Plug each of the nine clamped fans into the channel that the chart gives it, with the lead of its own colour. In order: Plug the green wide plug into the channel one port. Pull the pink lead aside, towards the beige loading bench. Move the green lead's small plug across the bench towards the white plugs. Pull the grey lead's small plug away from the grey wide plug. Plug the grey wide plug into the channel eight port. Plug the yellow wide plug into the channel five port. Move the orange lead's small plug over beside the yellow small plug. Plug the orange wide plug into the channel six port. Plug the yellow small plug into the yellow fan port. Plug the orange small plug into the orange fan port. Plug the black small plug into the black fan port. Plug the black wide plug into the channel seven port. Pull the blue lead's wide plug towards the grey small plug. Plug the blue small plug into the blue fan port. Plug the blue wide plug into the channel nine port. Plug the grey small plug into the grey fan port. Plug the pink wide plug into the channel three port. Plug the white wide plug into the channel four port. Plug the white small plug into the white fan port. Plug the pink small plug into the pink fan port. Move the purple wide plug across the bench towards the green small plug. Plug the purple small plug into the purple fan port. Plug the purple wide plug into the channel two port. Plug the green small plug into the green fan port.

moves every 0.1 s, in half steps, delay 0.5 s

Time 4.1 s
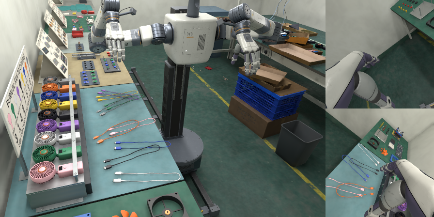C533 R459603522500600500532500405096t515488623i521606624m504606625r487607622l472604602e417613591 L593601494500600500468500595096t515512623i521394624m504394625r487393622l472396602e646581567

hold
R500496500 L500496500
R500484500e500484500 L500484500e500484500
R500468500e500468500 L500468500e500468500
R500452500e500454497 L500452500e500454500
R501442501e500448494 L501442501e497448500
R500444500e500448494 L500444500e497448500
R500450500e500452500 L500450500e500452500
R499456499e500454503 L500456500e500454500
R500456500e500454500 L500456500e500454500
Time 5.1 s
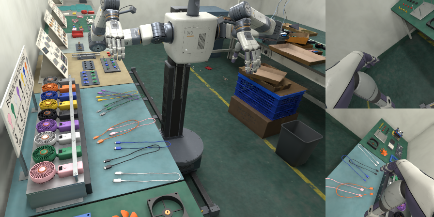C533 R459600522500600500532500405096t515488623i521606624m504606625r487607622l472604602e417610591 L593598494500600500468500595096t515512623i521394624m504394625r487393622l472396602e646578567

R500456500e500456500 L500456500e500454500
R500454500e500454500 L500454500e500454500
R500454500e500454500 L500454500e500454500
R500462500e500460506 L500462500e501460499
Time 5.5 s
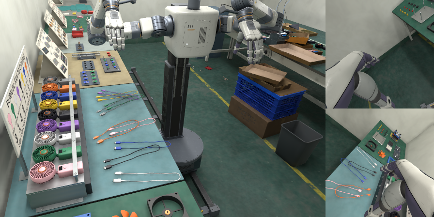C533 R459590522500600500532500405096t515488623i521606624m504606625r487607622l472604602e417601590 L593588494500600500468500595096t515512623i521394624m504394625r487393622l472396602e645568567

R500478500e500472508 L500478500e503472500
hold
hold
hold
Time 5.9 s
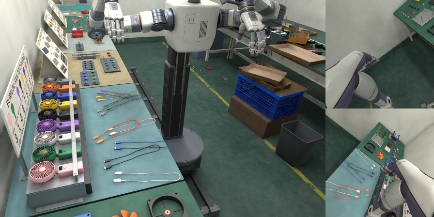C533 R459581522500600500532500405096t515488623i521606624m504606625r487607622l472604602e417592590 L593579494500600500468500595096t515512623i521394624m504394625r487393622l472396602e645559567

hold
hold
B501500500
L500498500 B507500500
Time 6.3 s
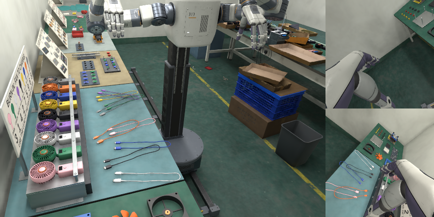C533 R459576522500600500532500405096t515488623i521606624m504606625r487607622l472604602e417586591 L593574494500600500468500595096t515512623i521394624m504394625r487393622l472396602e646554567

B518500500
B532500500
B544500500
B555501500
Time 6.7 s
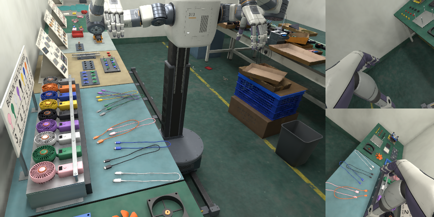C533 R459576522500600500532500405096t515488623i521606624m504606625r487607622l472604602e417586591 L593574494500600500468500595096t515512623i521394624m504394625r487393622l472396602e646554567

B562501501
B566500501
B568500500
B568500500
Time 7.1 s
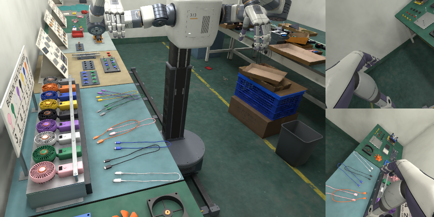C533 R461576515500600499532499405096t515488623i521606624m504606625r487607622l472604602e419586585 L595573487500600499468501595096t515512623i521394624m504394625r487393622l472396602e648554561

B564500500
B558500501
B549501500
B540501500
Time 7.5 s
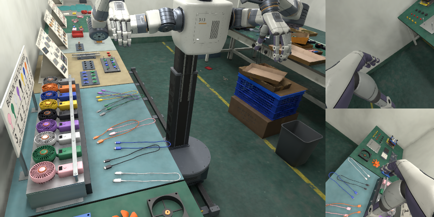C533 R471576489500600500532500405096t515488623i521606624m504606625r487607622l472604602e427586562 L604574461500600500468500595096t515512623i521394624m504394625r487393622l472396602e656554538

B528500500
B516499500
B505500496
R496498507 B500500483
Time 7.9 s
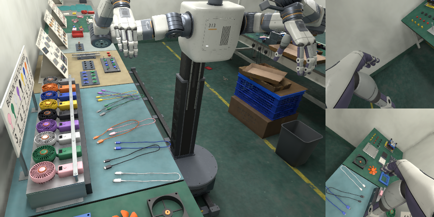C533 R479576464500600500532500405096t515488623i521606624m504606625r487607622l472604602e436586536 L612574436500600500468500595096t515512623i521394624m504394625r487393622l472396602e664554513

B499500464
B500500447
B500500437
B500500435
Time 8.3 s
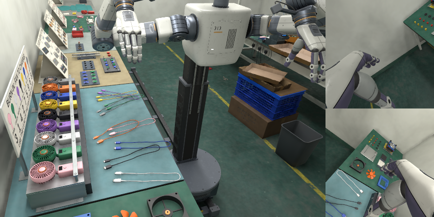C533 R482576454500600500532501405096t515488623i521606624m504606625r487607622l472604602e440586524 L616574426500600500468500595096t515512623i521394624m504394625r487393622l472396602e668554501

B500500439
B501500451
B501500467
hold
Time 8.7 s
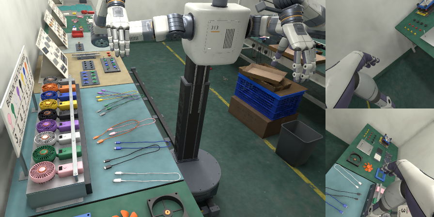C533 R470576466500600500521500402096t515488623i521606624m504606625r487607622l472604602e436586536 L599573424500600500479500598096t515512623i521394624m504394625r487393622l472396602e662554493

hold
hold
hold
hold
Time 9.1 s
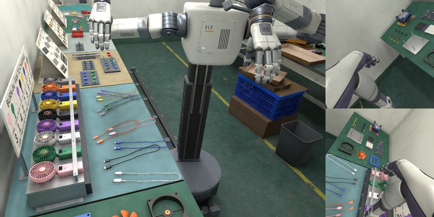C533 R453576484500600500505500400096t515488623i521606624m504606625r487607622l472604602e432586560 L574573421500600500495500600096t515512623i521394624m504394625r487393622l472396602e647554478

hold
hold
hold
hold
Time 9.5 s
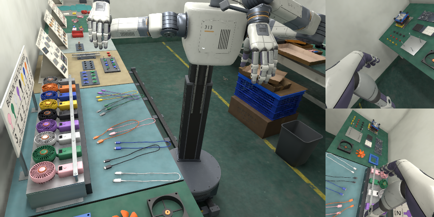C533 R453576484500600500504500400096t515488623i521606624m504606625r487607622l472604602e432586563 L573574420500600500496500600096t515512623i521394624m504394625r487393622l472396602e645554476

hold
hold
E498499
E487493
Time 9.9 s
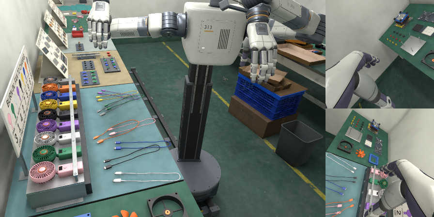C533 R453576485500600500504500400096t515488623i521606624m504606625r487607622l472604602e432586563 L573574421500600500496500600096t515512623i521394624m504394625r487393622l472396602e645554476

E473485
E468483
hold
hold
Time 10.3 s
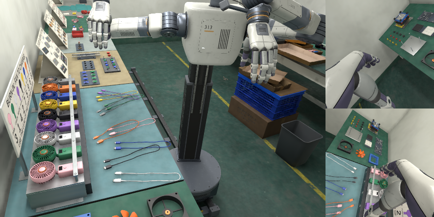C533 R453576485500600500504500400096t515488623i521606624m504606625r487607622l472604602e432586563 L573574421500600500496500600096t515512623i521394624m504394625r487393622l472396602e645554476

hold
hold
hold
hold
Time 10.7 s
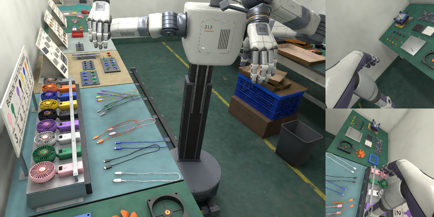C533 R453576485500600500504500400096t515488623i521606624m504606625r487607622l472604602e432586563 L573574421500600500496500600096t515512623i521394624m504394625r487393622l472396602e645554476

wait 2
Ri498500500m500487500r500495501
Ri496500500m500461491r500472499l501485506
Ri495500500m501444468r501440477l505454502
Rm502455454r502443452l507438477
Ri498500500m502479461r505469448l506455454
Rr502494470l504484459
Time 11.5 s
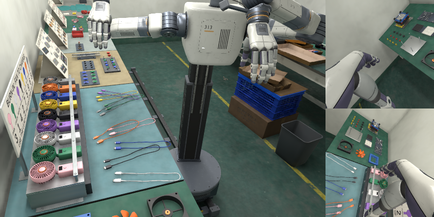C533 R453576485500600500504500400096t515488623i521606624m504606625r487607622l472604602e432586563 L573574421500600500496500600096t515512623i521394624m504394625r487393622l472396602e645554476

Rr500499493l500499480
Rr500500498l501500497
R497506507502500501500t500509501i500491501r500500498l501500497
R491522526504500502500t500512501i500489501
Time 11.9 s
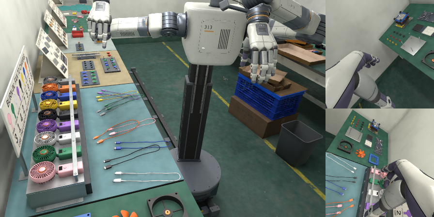C533 R453576485500600500504500400073t515488623i516604624m505548594r489546598l474555602e432586563 L573574421500600500496500600096t515512623i521394624m504394625r487393622l472396602e645554476

R485542550507500505500t500513500i500487499l500501498
R479560569510498507500t500510496i500486490
R473570582512498507500t500511490i500485483
R471572586512498507500t501512484i501489486e537558580
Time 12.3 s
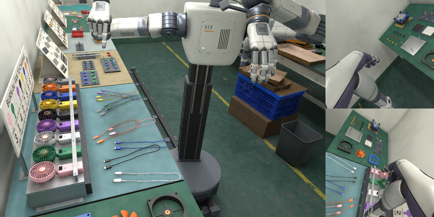C533 R453576485500600500504500400072t515488623i515606624m506544575r490540569l478538562e432586563 L573574421500600500496500600096t515512623i521394624m504394625r487393622l472396602e645554476

R471572586512500507500t501511487i501491493
R473574586514498508500t501512492i501490498
R473574586514498508500t501510497i501494499
R473574586514498508500t500504499i501495500
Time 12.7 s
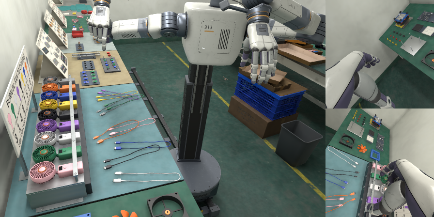C533 R450583493497600504504504400047t515503623i515587622m506544575r490540567l479539560e434592570 L573574420500600500496500600096t515512623i521394624m504394625r487393622l472396602e645554476

R471574586514500508500i500498500
R472574588514500508500
R472574588512498507500t500503500
R473574586512498507500t500502499i500497499m500500499r500500499
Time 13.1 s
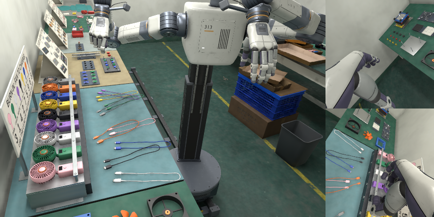C533 R444597510492599512505512401024t517518608i517572608m506544575r490540567l479539560e442604585 L573574421500600500496500600096t515512623i521394624m504394625r487393622l472396602e645554476

R472572584512498507500t500502500i500499500
R471574586514500508500t500503499i500497499l500500499
R471574586514498508500t501501500i500501500m500500501l501500500
R471574586514498508500l501500500
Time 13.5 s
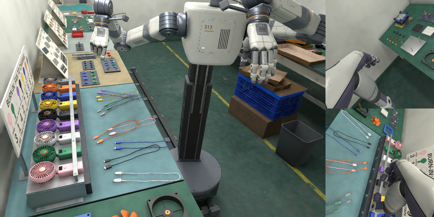C533 R439611527487597520504521402018t517523607i517568608m506544575r490540567l479539560e455613598 L573574421500600500496500600096t515512623i521394624m504394625r487393622l472396602e645554476

R473572586513498510500
R473572586511500509500
R474568580511500509500
R477558568510498507500
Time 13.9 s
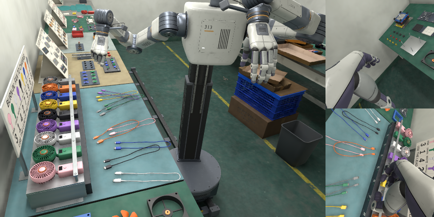C533 R433625544482594528504529404014t517526606i517566607m506544574r490540566l479539559e470620609 L573574421500600500496500600096t515512623i521394624m504394625r487393622l472396602e645554476

R483544549508498506500
R491522525
R499508508
hold
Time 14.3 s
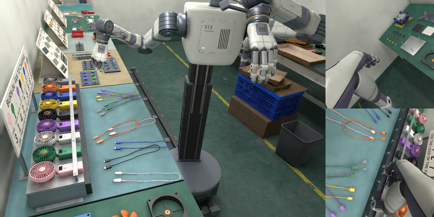C533 R428639560476590536503537407014t518526606i517567607m506544575r490540566l479539559e485622617 L573574421500600500496500600096t515512623i521394624m504394625r487393622l472396602e645554476

hold
R508516492492490503500
R516534483484478506500
R525548478477472507500
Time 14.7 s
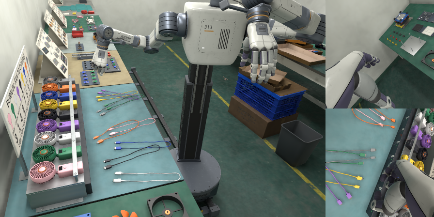C533 R424648571473588540503542409014t518526606i517567607m506544575r490540566l479539559e493622619 L573574421500600500496500600096t515512623i521394624m504394625r487393622l472396602e645554476

R525548478476470509500
R525552478474468509500
R522550479476468509500
R525552478476468509500e553514495
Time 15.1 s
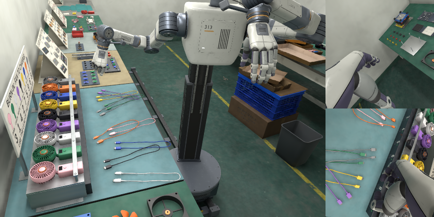C533 R424649571472588539504541409014t518526606i517567607m506544575r490540566l479539559e494623620 L573574421500600500496500600096t515512623i521394624m504394625r487393622l472396602e645554476

R525550478476468509500e545498507
R525552478474468509500e536488512
R524550480474470509500e527486512
R524552480476470509500e522488510
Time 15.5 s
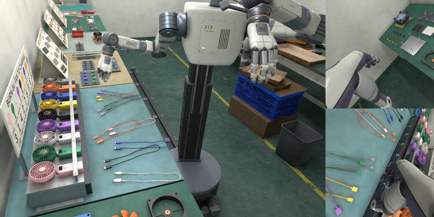C533 R429658566461590518520528406014t518526606i517567607m506544575r490540566l479539559e506629618 L573574421500600500496500600096t515512623i521394624m504394625r487393622l472396602e645554476

R525550478476468509500e512490507
R523548477476468509500e504492506
R521544481477472507500e498496505
R512530488486482507500e497498503
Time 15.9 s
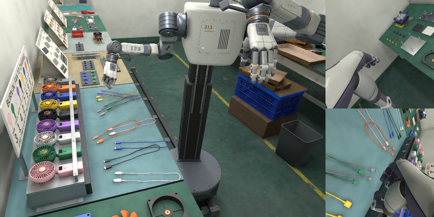C533 R433668560454589495539515409014t518526606i517567607m506544575r490540566l479539559e514629618 L573574421500600500496500600096t515512623i521394624m504394625r487393622l472396602e645554476

hold
hold
hold
R495522496502500496500t500502500e482498501
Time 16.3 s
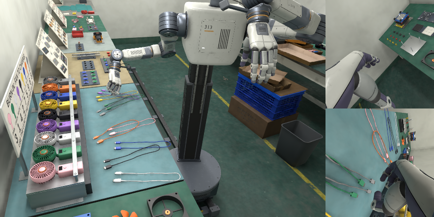C533 R438678555453583471557504418014t518526606i517567607m506544575r490540566l479539559e517627619 L573574421500600500496500600096t515512623i521394624m504394625r487393622l472396602e645554476

R489546491502500495500t500504499i501496499m500500499l500500499e463494504
R484568487502500494500t500502500i500498500l499500500e454498500
R483572488503500497500t500505498i501495498m500500498r500500499l500500499e459512489
R485564489t500499501i500501501m499500500r500500501l500500501
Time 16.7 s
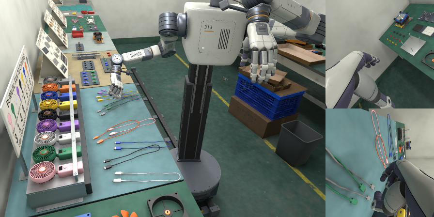C533 R439681553453580462563501422014t518526606i517567607m506544575r490540566l479539559e517627620 L573574421500600500496500600096t515512623i521394624m504394625r487393622l472396602e645554476

R491548492501500498500t500504499i500496499m500500499r500500499l500500499
R496528494t500498501i499502501m500500501r500500501l500500501
hold
hold
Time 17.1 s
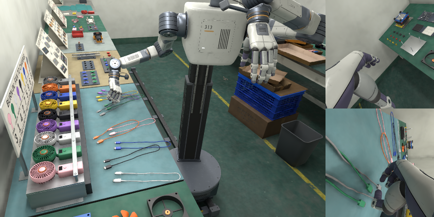C533 R437692551455582463563500422009t518530605i518564607m507544573r490540565l479539559e510627619 L573574421500600500496500600096t515512623i521394624m504394625r487393622l472396602e645554476

Rt502497502i500502501
hold
Rt502503501i500496501
hold
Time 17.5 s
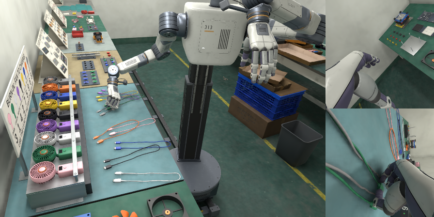C533 R436698550456582464563500422007t516531605i518563607m506543573r490540566l479539559e507630617 L573574421500600500496500600096t515512623i521394624m504394625r487393622l472396602e645554476

Ri500496501
Rt501503500i500495500
R497508503500500500500t501503500
Rt501499500i500499500
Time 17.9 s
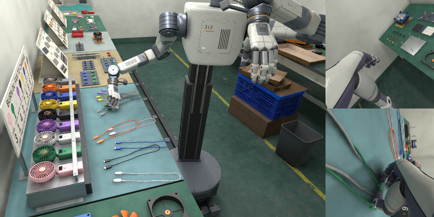C533 R436698550455582464563500422008t516530606i518564607m506543574r490540566l479539560e508630617 L573574421500600500496500600096t515512623i521394624m504394625r487393622l472396602e645554476

Rt502505497i501494497m500500499r500501498l500500499
Rt502511494i502488494m500500497r500500497l501500497
R497506503t503515492i503485492
Ri503485493m500500497r500500497l501500497
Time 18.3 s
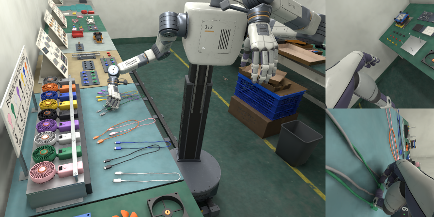C533 R436698550456582464563499422004t516533607i518562608m506543574r490540566l479539560e507630617 L573574421500600500496500600096t515512623i521394624m504394625r487393622l472396602e645554476

R497500503m500500497r500500497
R498490504m500500497r500500497l500500498
R498478505i501485492m500500497r500500497l500500498
R498462504
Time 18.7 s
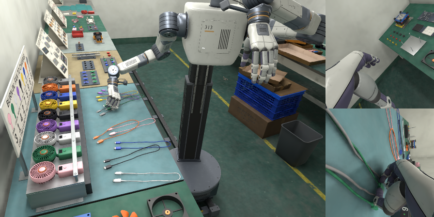C533 R436698550456582464563500422003t516534605i518561607m506544572r490540564l479539558e507630617 L573574421500600500496500600096t515512623i521394624m504394625r487393622l472396602e645554476

R500462500t501510495i499489494m500500497r500501497l500501498
R503476499t501506497i499493497m500500497l500501498
Rm500500497r499501498l500501498
Rm500501498r499501499
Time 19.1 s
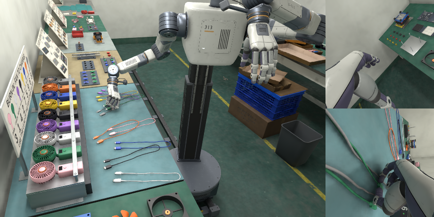C533 R436697550456582464563500422002t517534606i521560608m506544568r491540561l479539555e507630617 L573574420500600500496500600096t515512623i521394624m504394625r487393622l472396602e645554476

Rl500501499
R501496498t501508496i501492496m500501499r500501499
R513480486500502500500t501509496i501491496r500501499l500501499
R525460472r500502499
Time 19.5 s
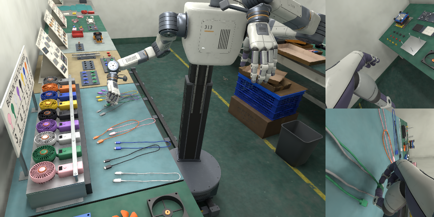C533 R436691550456582464563500422003t518534606i518560608m506544565r491541558l479540552e508627619 L573574421500600500496500600096t515512623i521394624m504394625r487393622l472396602e644554476

R540442454500504500500i501491495e518478519
R551432439500504500500e509464526
R561438426500506500500e503464523
R567452420500506500500e501478513
